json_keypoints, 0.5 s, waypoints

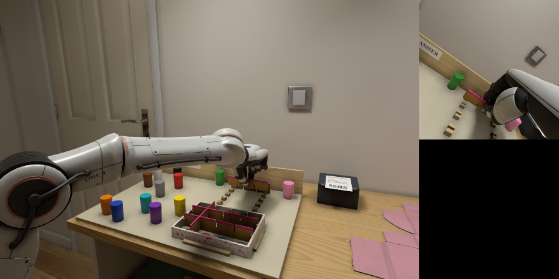R 788 -222 70, 43 -1 -90, 90 -1 43, 0, tips 22 56 175, 34 74 177, 10 74 177, -14 59 81, -31 59 73. Base. Camera -26 -471 410, 88 42 -22, 43 -90 -2
{"arm": {"points": [735.8, -221.2, 178.4, 778.7, -221.9, 65.9, 796.8, -222.1, 74.5], "thumb": [22.0, 56.4, 175.2], "index": [33.7, 74.2, 177.1], "middle": [9.7, 74.1, 176.6], "ring": [-14.2, 58.9, 80.8], "little": [-30.6, 58.8, 73.2]}, "base": [0.0, 0.0, 0.000]}

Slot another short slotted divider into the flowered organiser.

{"arm": {"points": [693.2, -215.4, 221.3, 724.2, -217.3, 105.0, 741.7, -224.5, 111.5], "thumb": [25.0, 86.4, 162.2], "index": [30.4, 60.5, 170.8], "middle": [7.8, 60.7, 169.7], "ring": [-14.2, 60.9, 78.8], "little": [-30.6, 59.8, 72.2]}}
